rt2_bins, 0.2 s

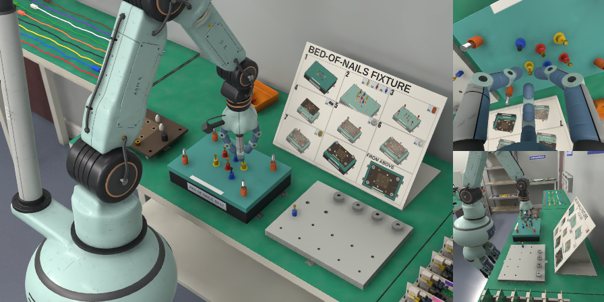R 370 -31 921, 1 2 -100, 77 63 2, 21, tips 0 -19 146, 16 9 146, -16 9 146. Base. Camera -673 -949 2081, 56 52 -64, 65 -76 -5

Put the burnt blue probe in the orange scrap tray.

0 107 128 129 125 130 114 217 128 128 128 128 128 128 128 128 128 128 128 128
